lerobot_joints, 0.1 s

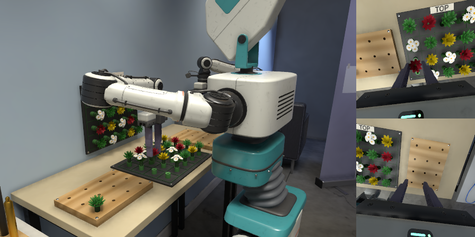R joints 94 61 -76 112 99 -105 47, 409 -283 170, 1 0 -100, 10 -99 0, 53. L joints 104 38 -99 118 99 -84 84, 376 128 102, 0 0 -100, 9 -100 0, 41. Torso joints 364. Base. Camera -281 837 489, 58 -77 -25, -80 -60 0
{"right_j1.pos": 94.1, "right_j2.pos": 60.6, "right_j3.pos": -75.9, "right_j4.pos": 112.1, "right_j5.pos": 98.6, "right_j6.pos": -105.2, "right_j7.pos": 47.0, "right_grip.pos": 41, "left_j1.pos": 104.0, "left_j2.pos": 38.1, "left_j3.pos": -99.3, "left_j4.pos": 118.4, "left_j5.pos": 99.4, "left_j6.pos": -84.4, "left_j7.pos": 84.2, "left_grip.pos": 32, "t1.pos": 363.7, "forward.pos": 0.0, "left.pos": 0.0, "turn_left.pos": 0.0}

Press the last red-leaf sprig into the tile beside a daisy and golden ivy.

{"right_j1.pos": 94.1, "right_j2.pos": 60.7, "right_j3.pos": -75.9, "right_j4.pos": 112.1, "right_j5.pos": 98.6, "right_j6.pos": -105.2, "right_j7.pos": 47.0, "right_grip.pos": 41, "left_j1.pos": 104.0, "left_j2.pos": 38.1, "left_j3.pos": -99.3, "left_j4.pos": 118.4, "left_j5.pos": 99.4, "left_j6.pos": -84.4, "left_j7.pos": 84.4, "left_grip.pos": 30, "t1.pos": 363.7, "forward.pos": 0.1, "left.pos": 0.0, "turn_left.pos": 0.0}
